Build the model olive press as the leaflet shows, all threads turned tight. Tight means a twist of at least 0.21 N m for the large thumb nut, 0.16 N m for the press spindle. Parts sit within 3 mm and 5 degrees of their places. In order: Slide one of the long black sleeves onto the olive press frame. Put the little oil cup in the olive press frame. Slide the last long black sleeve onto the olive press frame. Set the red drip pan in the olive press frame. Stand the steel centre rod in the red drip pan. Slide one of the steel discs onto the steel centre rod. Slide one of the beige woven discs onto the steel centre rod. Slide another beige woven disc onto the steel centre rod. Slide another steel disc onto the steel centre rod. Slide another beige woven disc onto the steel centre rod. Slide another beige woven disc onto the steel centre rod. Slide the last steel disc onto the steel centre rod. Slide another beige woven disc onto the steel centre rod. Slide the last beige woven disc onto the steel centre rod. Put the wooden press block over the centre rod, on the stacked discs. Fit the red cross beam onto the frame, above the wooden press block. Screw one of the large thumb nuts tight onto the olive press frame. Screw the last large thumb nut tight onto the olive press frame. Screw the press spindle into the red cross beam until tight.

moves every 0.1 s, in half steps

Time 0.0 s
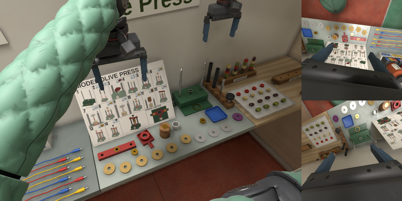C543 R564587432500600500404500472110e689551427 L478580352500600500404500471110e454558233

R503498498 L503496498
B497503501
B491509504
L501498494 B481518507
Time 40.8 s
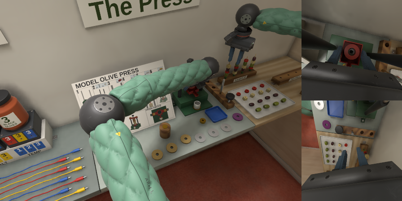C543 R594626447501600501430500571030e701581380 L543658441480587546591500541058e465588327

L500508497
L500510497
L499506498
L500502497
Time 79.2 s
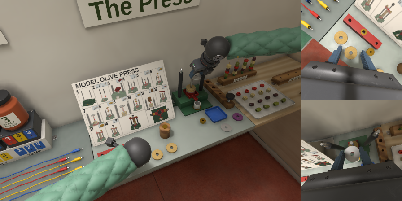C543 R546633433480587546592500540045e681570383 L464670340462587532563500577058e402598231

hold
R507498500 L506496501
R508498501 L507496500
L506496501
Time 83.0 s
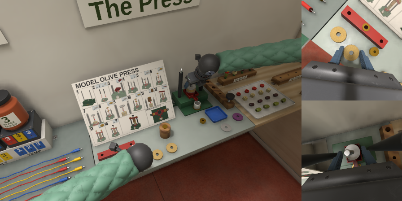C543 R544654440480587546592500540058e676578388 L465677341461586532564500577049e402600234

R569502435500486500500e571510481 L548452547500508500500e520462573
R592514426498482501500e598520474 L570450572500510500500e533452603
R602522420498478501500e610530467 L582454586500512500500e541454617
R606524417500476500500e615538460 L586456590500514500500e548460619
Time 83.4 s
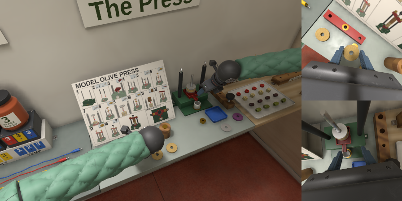C543 R561657426474586543586500551058e697581382 L477668355464587534569500573049e408591251

R608526413500476500500e619544455 L584456592500514500500e553464616
R605524413499476498500e617550449 L583454590500514500500e555468612
R602522415499476498500e615554440 L583454590502514499500e558472607
R590522424498480501500e601554441 L583456590502514499500e562476601
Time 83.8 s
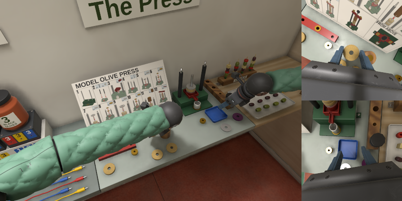C543 R583662409468586539576500565058e723591370 L494659374467587537575500566049e419583273

R576518435498482501500e585550446 L583458590502514499500e565478596
R555512451499486498500 L584454592501514502500
R534508469499492498500 L579456588501514502500
R515502484 L580456590502514499500
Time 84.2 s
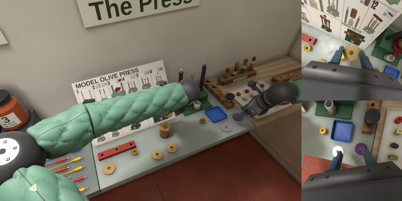C543 R595666399464586535569500572058e738600360 L512650393470587540582501558049e432577292

R506498491 L580458590502514499500e573492583
L583456590502514499500e580490582
L585454589502514499500e582494578
L584454587502514499500e582500576
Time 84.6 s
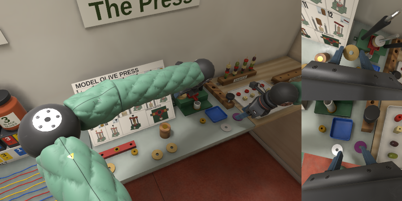C543 R596666398464587534569500572058e739600359 L529642413475587543587500550049e448574308

L578456584503514500500e582504571
L570460575503512500500e576506563
L557468562502510499500e567508552
R498498497 L537476542502508499500
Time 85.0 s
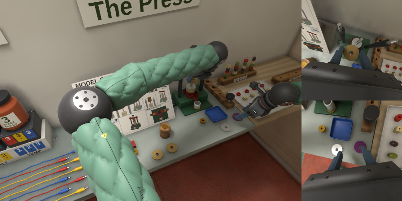C543 R596666398464587534569500572058e739600359 L544635430479587545591500542049e462573319

L524482525
L511488512
L504494502
hold
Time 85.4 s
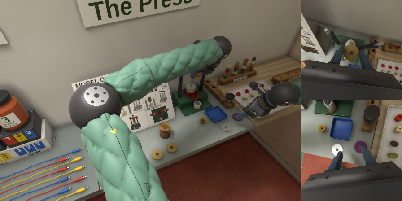C543 R596666398464587534569500572058e739600359 L547633434480587546592500540049e466574321

hold
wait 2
R498496497 L496496495
R496496495 L495496494
hold
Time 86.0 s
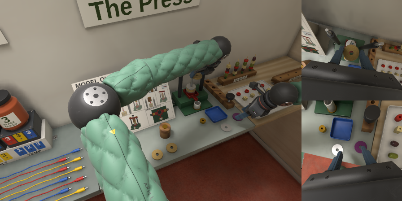C543 R596666398464587534569500572058e739600359 L547633433480587546592500540049e466574321

R498498497
hold
hold
L485498529
L472500559
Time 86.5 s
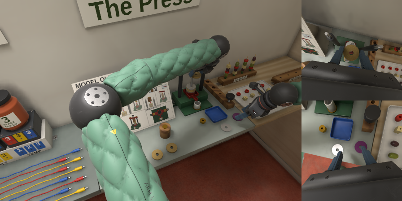C543 R596666398464587535569500572058e739600360 L545633437480587546592500540049e466574322

L475506549
L490508517
L498508497
L500510493e510512513
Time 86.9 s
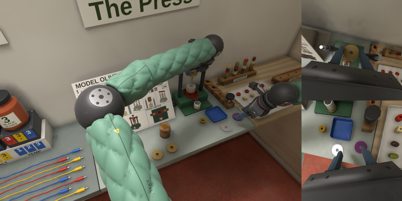C543 R596666398464587534569500572058e739600360 L543635442480587546592500540049e467577324

L499520496e510514513
L499528498
L499548498
L499562498
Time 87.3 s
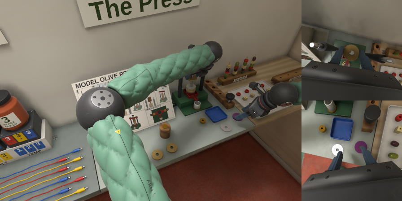C543 R596666398464587534569500572058e739600360 L543643442480587546592500540049e467580325

L498562497
L499550496
L499534496e509524516
L499520496
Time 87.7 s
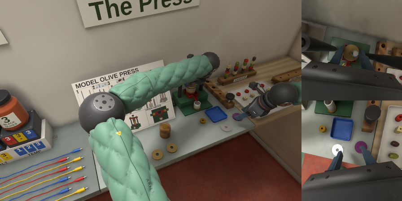C543 R596666398464587534569500572058e739600360 L543654442480587546592500540049e466585327

hold
L500500497
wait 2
L498496497500500500510
L498496497500500500509
hold
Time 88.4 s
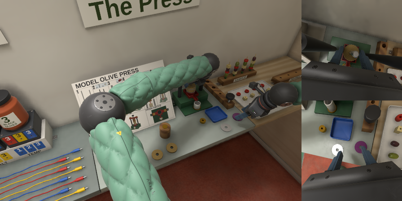C543 R596666398464587534569500572058e739600360 L543654442480587546592500540049e466585327

hold
hold
hold
L501496494
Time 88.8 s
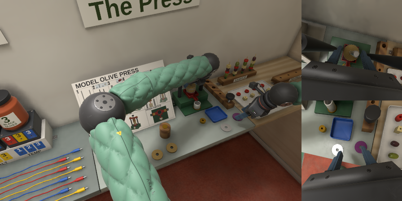C543 R596666398464587534569500572058e739600360 L543654442480587546592500540058e466585327

L505490484
L507482467500502500500
L507472437500504500500
L503468405500508500500e465478467
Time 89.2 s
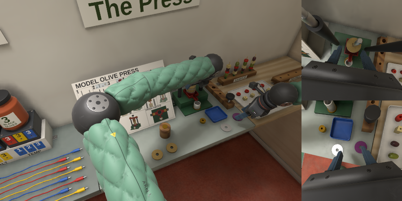C543 R596666398464587534569500572058e739600360 L545651433481587546592500538058e463583324

L484478386500512500500e443482451
L461494382500518500500e422494436
L439512386500522500500e407512427
L427522390497524500500e401522419
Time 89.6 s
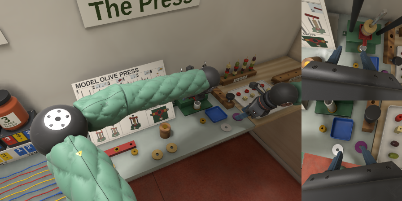C543 R596666398464587534569500572058e739600360 L536651409487586549597500526058e447579309

L423528392497524500500e402530414
L426526396500524500500e408532409
L426526393500524500500e411536399
R500496497 L426524393497524500500e413538392
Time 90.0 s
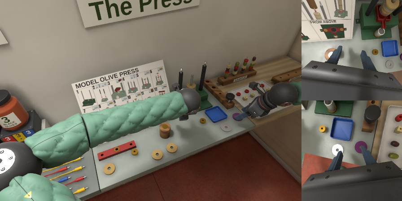C543 R596666398464587534569500572058e739600359 L521656388495586550600500509058e427584288

L423526392497524500500e417544384
L423526392500524500500e424542377
L425528394500522500500
L431524402500522500500
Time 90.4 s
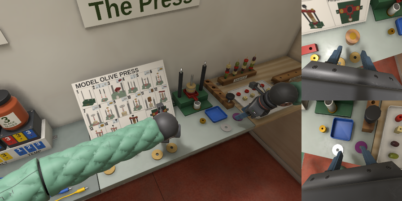C543 R596666398464587534569500572058e739600359 L506662366504586551600500492058e411592261

L444528419497518500500
L458530439498514501500
L477528467
L490526487
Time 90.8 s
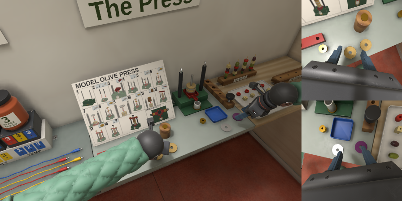C543 R596666398464587535569500572058e739600359 L498668355508586550599500484058e404601243

L500514497
hold
hold
hold
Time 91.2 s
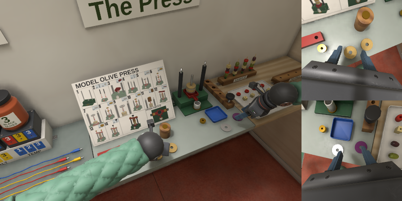C543 R596666398464587534569500572058e739600359 L499670355508587549599500484058e403601243

hold
hold
hold
L500498500
hold
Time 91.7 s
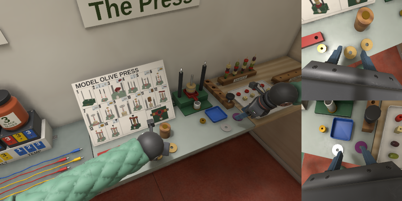C543 R596666398464587534569500572058e739600359 L499670356508587549599500484058e404601243

hold
hold
L500508497e500500507
L500520497e500508510
L499534498e500516513
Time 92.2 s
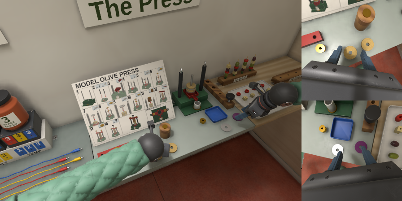C543 R596666398464587534569500572058e739600359 L499673356508587549599500484058e404602244

L499540498e498520514
L499534498
L500520497
L500508497
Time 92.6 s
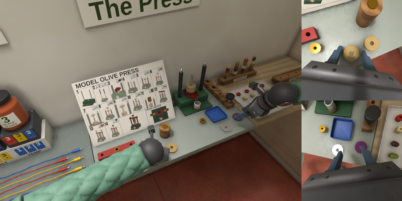C543 R596666398464587534569500572058e739600359 L499679356508587549599500484058e403605246

hold
hold
L499498498499500498483
hold
hold
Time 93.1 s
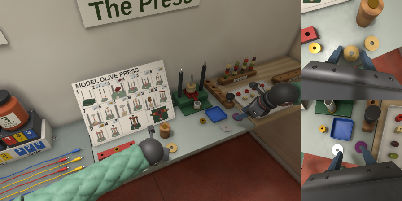C543 R596666398464587534569500572058e739600359 L499679356508587549599500484055e403605246

hold
hold
hold
R498496497 L500494497500500500491
R488496494 L502480499
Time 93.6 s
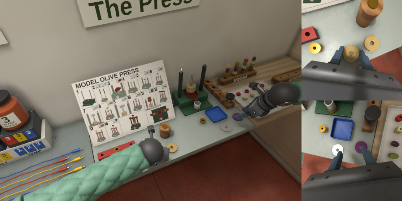C543 R595666398464587534569500572058e739600360 L499679356508587549599500484049e403605245

R475496487 L504462502
R452494476 L510434513502498499500
R433494468e427458553 L519408531503494500500e521450534
R433502471e424460552 L533404557501488502500e536436573
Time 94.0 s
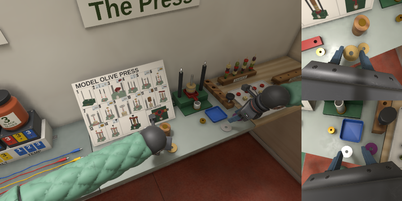C543 R585665393464587534569500572058e730595366 L501664361507586550599500487049e405599248

R450512477500498500500e439478542 L550422580500482500500e549438608
R472518486 L566436598500478500500e561446630
R490518493 L570450605500478500500e571454634
R500510497 L569456604500478500500e577462628
